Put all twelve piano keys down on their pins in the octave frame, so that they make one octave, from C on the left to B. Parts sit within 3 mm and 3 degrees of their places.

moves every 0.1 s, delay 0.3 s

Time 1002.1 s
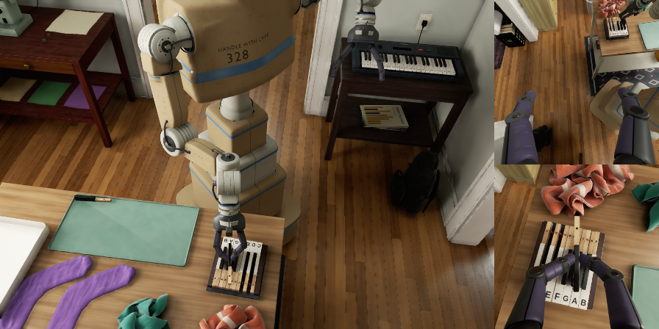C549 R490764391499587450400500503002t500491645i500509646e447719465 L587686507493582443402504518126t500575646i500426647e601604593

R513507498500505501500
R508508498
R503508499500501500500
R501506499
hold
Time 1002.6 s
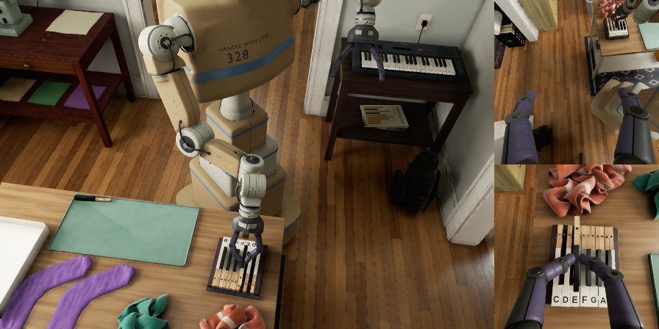C549 R499766390489586450402498519002t500491645i500509646e461713460 L587686507493582443402504518126t500575646i500426647e601604593

hold
hold
R499504498500500498500
R499505499499500497500
R499506499
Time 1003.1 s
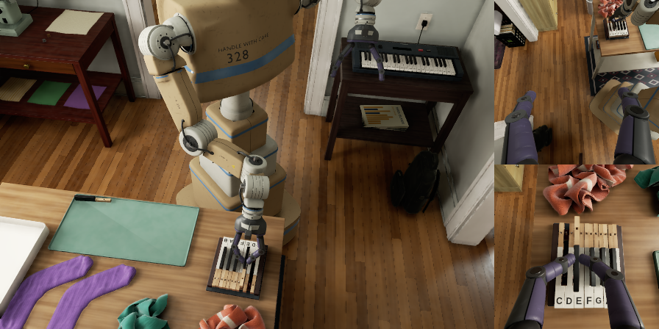C549 R500768390489586450402498519002t500491645i500509646e462713461 L587686507493582443402504518126t500575646i500426647e601604593

R500506498
R500507498
R501507498500501500500
R500508499501501500500
R500508498502500499500
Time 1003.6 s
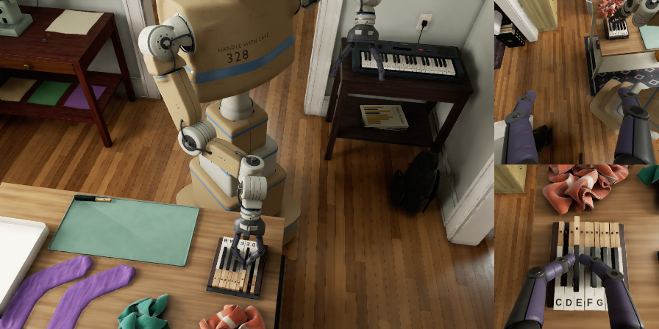C549 R500770390491586449402501519002t500491645i500509646e461714463 L587686507493582443402504518126t500575646i500426647e601604593

R500507498503499499500
R500506498
R500504498
R500503498501500500500
hold
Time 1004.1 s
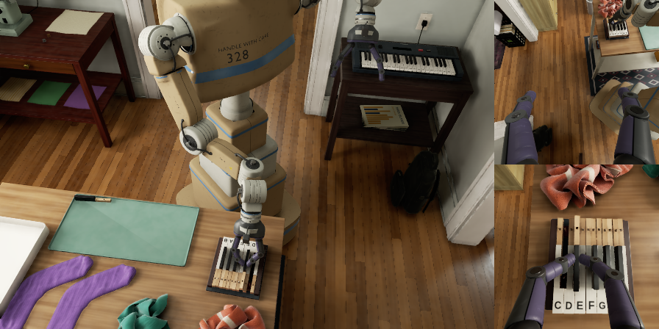C549 R500773390491587452402501520002t500491645i500509646e462714463 L587686507493582443402504518126t500575646i500426647e601604593

hold
Rt500518491i500472484
R500502498t500506498i500490496
Rt500499500i500501500
Rt500497500i500503500
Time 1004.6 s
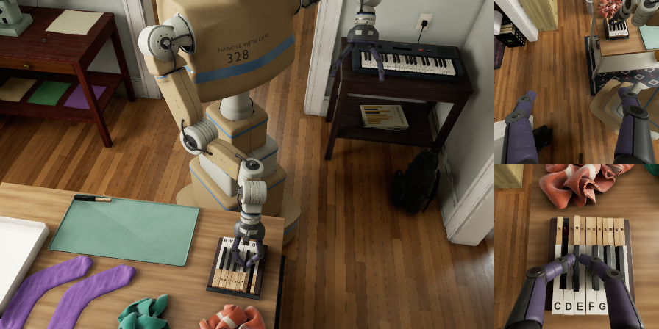C549 R500773390491588452402501520002t500491645i500509646e462714463 L587686507493582443402504518126t500575646i500426647e601604593

Rt500496500i500505500
R499501499t500494500i500507500
R499497499t500494500i500507500
R499493498t500498500i500504500
R494486498501498500500i500501500e488502495
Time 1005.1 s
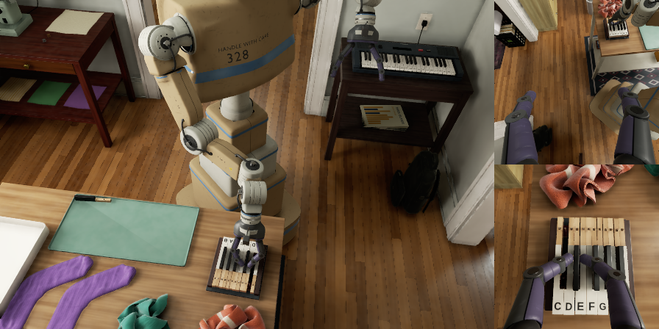C549 R500773390491588452402501520011t500486646i500513646e463714463 L587686507493582443402504518126t500575646i500426647e601604593

R485482500501495499500
R470485504502490498500
R458489507504486498500
R450494509504483499500
R445497510503482500500
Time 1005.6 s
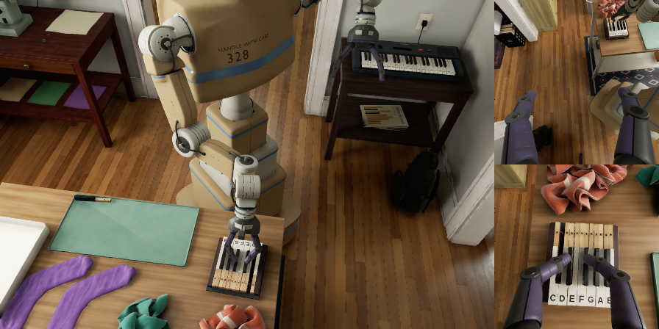C549 R496766391495588452401502515019t500483646i500518646e456716462 L587686506493582443402504518126t500575646i500426647e601604593

R444499511502483502500
R444499511502484503500
R444501512502484504500
R443502513501484505500
R442502515501484506500
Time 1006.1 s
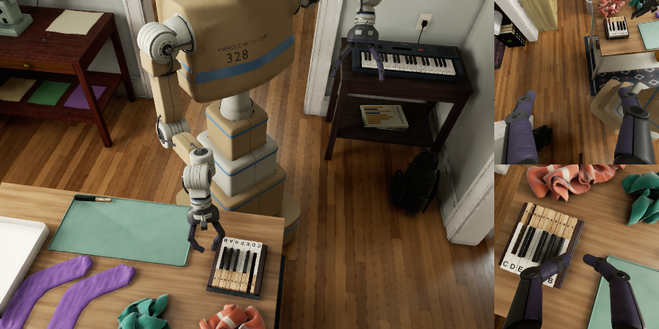C549 R468762398509590458401502484018t500483646i500518646e440724478 L587686507493582443402504518126t500575646i500426647e601604593

R442502517502485507500
R444503518502485507500
R445503519503484508500
R445503521503484508500
R445503523504484508500
